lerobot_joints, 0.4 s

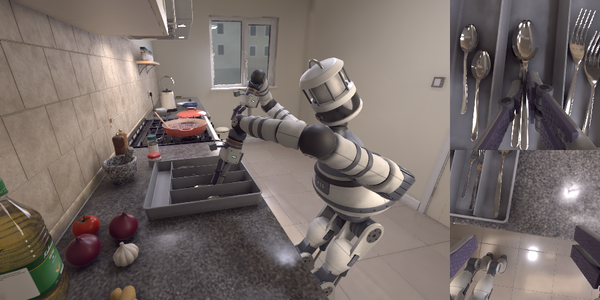R joints 162 63 90 108 -68 -106 -139, 364 -283 1091, 40 6 -91, 15 -99 0, 120. L joints 142 4 74 74 -78 -79 -106, 517 -14 946, 39 4 -92, 10 -99 0, 8. Torso joints 388. Camera 621 655 1340, -18 -91 -37, -98 20 -2
{"right_j1.pos": 161.5, "right_j2.pos": 62.9, "right_j3.pos": 89.7, "right_j4.pos": 108.1, "right_j5.pos": -67.8, "right_j6.pos": -106.1, "right_j7.pos": -138.6, "right_grip.pos": 100, "left_j1.pos": 141.5, "left_j2.pos": 3.5, "left_j3.pos": 73.6, "left_j4.pos": 74.3, "left_j5.pos": -78.4, "left_j6.pos": -79.4, "left_j7.pos": -106.2, "left_grip.pos": 7, "t1.pos": 388.5}

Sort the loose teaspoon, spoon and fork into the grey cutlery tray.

{"right_j1.pos": 161.5, "right_j2.pos": 62.9, "right_j3.pos": 89.7, "right_j4.pos": 108.1, "right_j5.pos": -67.8, "right_j6.pos": -106.1, "right_j7.pos": -138.6, "right_grip.pos": 100, "left_j1.pos": 141.6, "left_j2.pos": 3.5, "left_j3.pos": 73.7, "left_j4.pos": 74.4, "left_j5.pos": -78.4, "left_j6.pos": -79.4, "left_j7.pos": -106.2, "left_grip.pos": 13, "t1.pos": 388.5}
